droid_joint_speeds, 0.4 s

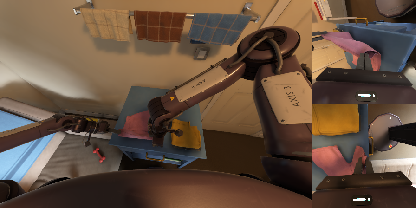R joints 107 9 -121 121 -57 0 115, 311 -16 139, 0 0 -100, -99 13 0, 9. L joints 60 78 -99 102 -30 33 103, 381 227 86, 5 -78 -62, 23 62 -76, 2. Torso joints 801. Base. Camera 129 1 703, 60 -1 -80, -2 -100 0

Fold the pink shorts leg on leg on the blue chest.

[0.12, 0.11, -0.04, -0.15, 0.02, 0.20, -0.31, 0.96, 0.10, -0.12, 0.08, -0.10, -0.25, 0.03, 0.30, 0.96, 0.005, 0.000, 0.000, 0.000]
